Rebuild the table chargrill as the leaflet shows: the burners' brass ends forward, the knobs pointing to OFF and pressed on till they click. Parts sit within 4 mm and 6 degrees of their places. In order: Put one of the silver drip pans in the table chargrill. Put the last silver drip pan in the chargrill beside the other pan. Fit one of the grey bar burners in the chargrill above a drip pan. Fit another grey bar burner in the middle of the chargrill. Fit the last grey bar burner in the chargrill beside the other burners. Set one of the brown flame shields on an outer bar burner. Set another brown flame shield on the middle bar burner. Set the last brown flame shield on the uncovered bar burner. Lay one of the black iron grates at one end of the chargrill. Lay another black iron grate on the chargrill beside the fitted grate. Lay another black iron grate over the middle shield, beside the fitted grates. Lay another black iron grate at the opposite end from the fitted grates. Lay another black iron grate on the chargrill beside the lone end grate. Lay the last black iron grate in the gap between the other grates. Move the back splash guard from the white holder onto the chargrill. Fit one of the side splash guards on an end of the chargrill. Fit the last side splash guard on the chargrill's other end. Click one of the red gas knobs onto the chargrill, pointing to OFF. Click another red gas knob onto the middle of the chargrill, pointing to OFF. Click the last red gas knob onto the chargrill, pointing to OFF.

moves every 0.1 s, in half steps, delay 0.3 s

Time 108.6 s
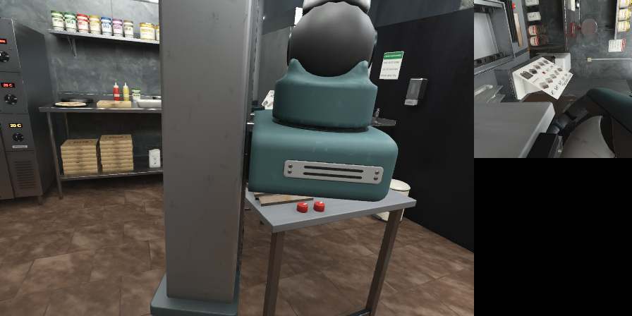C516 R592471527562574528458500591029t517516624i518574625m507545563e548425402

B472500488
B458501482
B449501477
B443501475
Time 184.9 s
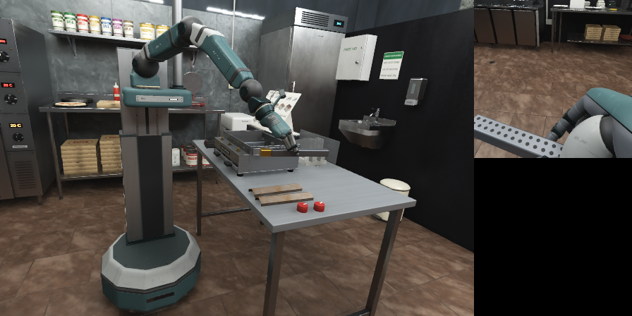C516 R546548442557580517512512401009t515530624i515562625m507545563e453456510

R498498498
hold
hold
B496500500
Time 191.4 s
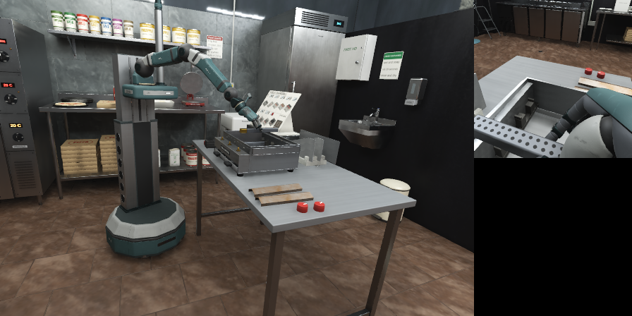C516 R532559587552581528537509407009t515530624i516562625m507545563e427465631

hold
hold
R500514498
R500532498
R500548500
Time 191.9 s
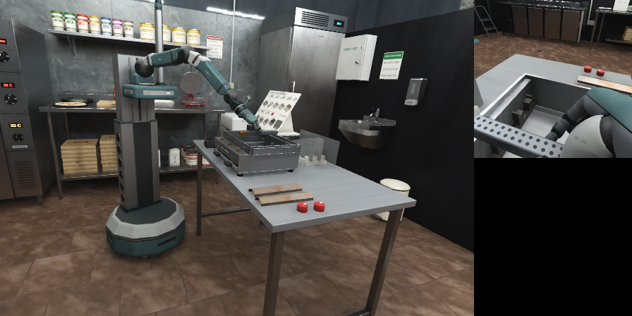C516 R532561586552581528536509407009t515530624i516562625m507545563e428467631

R500552500
R500548500
R498540500
R498530500
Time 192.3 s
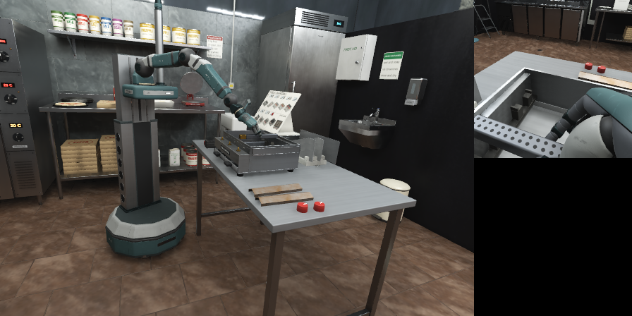C516 R532567586552581528536509407009t515530624i516562625m507545563e429472630

R498520500t503527490
R500510500
hold
hold
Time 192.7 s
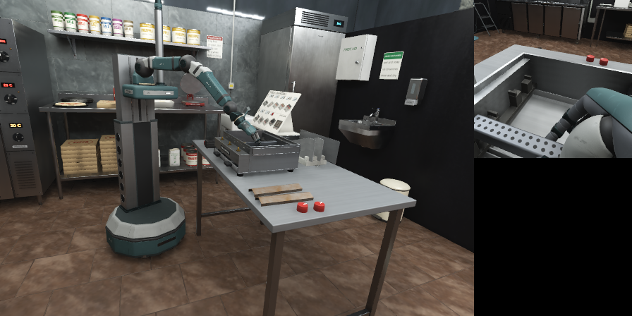C516 R532577586552581528536509407009t515530624i516562625m507545563e429480630

hold
hold
R498512500
R498526500
R500530500
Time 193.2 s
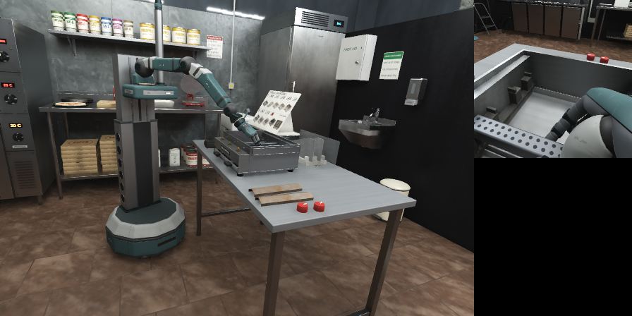C516 R532578586552581528536509407009t515530624i516563625m507545563e430481630

R500524500t502520493i503480492
R500512500t501507498i501493498
Rt500499500i500501500
Rt500497500i500503500
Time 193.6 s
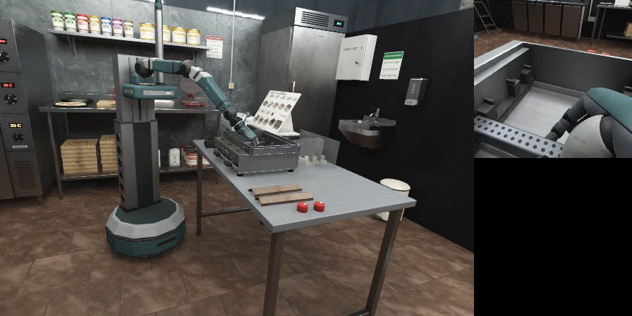C516 R532583586552581528536509407009t515530624i515563625m507545563e430486630

Rt500496500i500505500
Rt500495500i500506500m500499505
Ri500504500m500499506
Rt500498500m499500506
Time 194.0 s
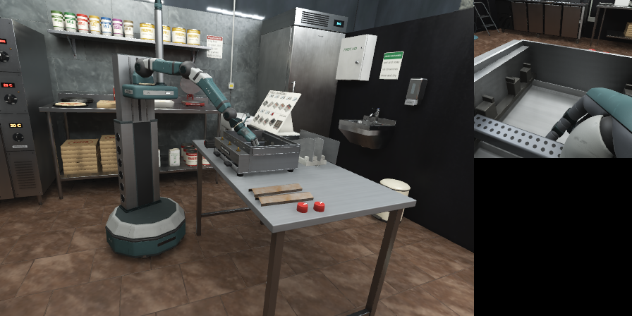C516 R532584586552581528536509407013t515527624i515565625m507545563e430487630

Rm499500506
Rm500500505
Rm500499504
Rm500500502
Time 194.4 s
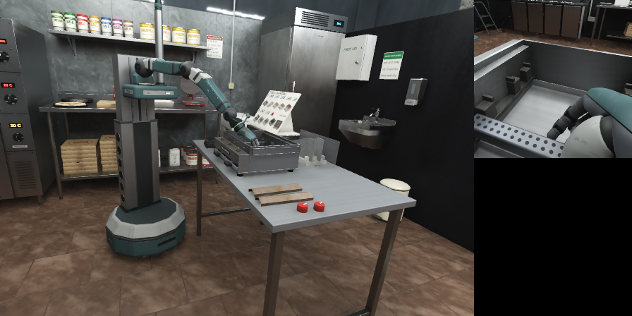C516 R532584586552581528536509407019t515523624i515570625m506544569e430487630

hold
R498496500
R498478500
R500456500
R498436500498498502500
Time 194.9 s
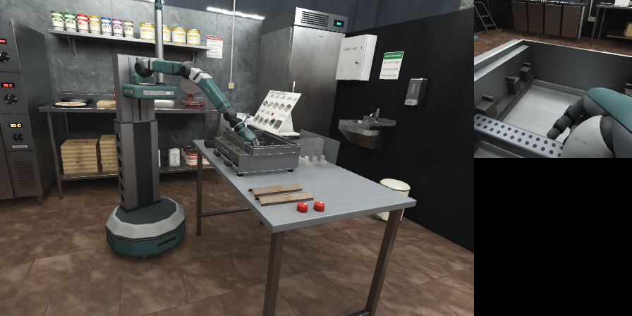C516 R532584586552581528536509407019t515523624i515570625m506543574e430487630

R494422501496494504500
R485428504489488507500t501505500i501496500m500500499
R477440506481480508500t501502500i500499500m500500501
R475450507479478510500t500499500i499501500m500500501
